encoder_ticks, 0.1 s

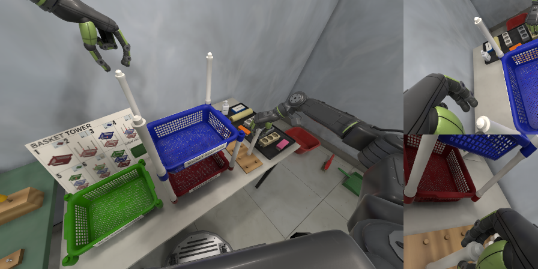R joints 68 62 -73 70 116 -66 -68, 518 -376 193, 0 0 -100, 42 91 0, 17, tips 15 29 125, 24 61 125, 6 60 126, -10 41 66, -22 39 60. L joints 105 34 -61 75 95 -93 -2, 535 150 553, 0 1 -100, -67 74 1, 36, tips 15 -21 124, 23 -72 125, 6 -73 125, -10 -40 66, -22 -39 60. Torso joints 464. Base. Head -10 47. Camera 103 -15 693, 67 -12 -73, -17 -98 0
2820,2756,1213,2843,3366,1292,1276,17,15,29,125,24,61,125,6,60,126,-10,41,66,-22,39,60,3247,2440,1354,2901,3135,995,2024,36,15,-21,124,23,-72,125,6,-73,125,-10,-40,66,-22,-39,60,464,0,0,2048,1934,2583

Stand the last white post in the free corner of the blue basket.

2846,2769,1224,2866,3358,1266,1306,14,15,31,124,24,58,125,6,59,125,-10,41,66,-21,39,60,3247,2440,1354,2902,3135,995,2024,36,15,-21,125,23,-72,126,6,-73,125,-10,-40,66,-21,-39,59,464,0,0,2048,1934,2583
